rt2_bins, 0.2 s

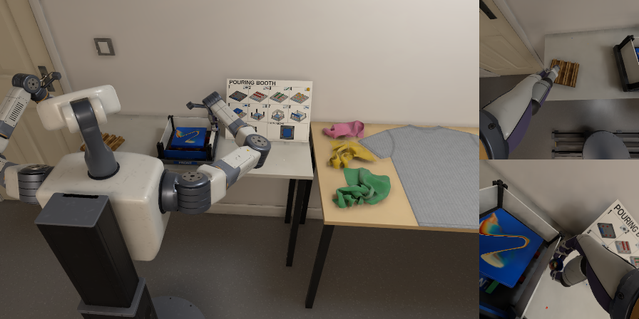R 726 -182 929, 1 0 -100, 100 6 1, 25, tips 14 26 124, 24 65 126, 6 67 126, -10 43 56, -22 41 51. L 541 392 1053, -24 -49 -84, -85 -31 42, 29, tips 56 -104 74, 27 -143 97, 5 -154 102, -18 -145 98, -40 -122 85. Base. Camera -581 -413 1846, 76 7 -65, 8 -100 -1

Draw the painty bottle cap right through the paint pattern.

0 118 94 128 129 129 133 228 128 128 128 128 128 128 128 128 128 128 128 128 128 128 128 128 128 128 128 128 128 178 128 128 128 128 128 128 128 128 128 128 128 128 128 128 128 128 128 128
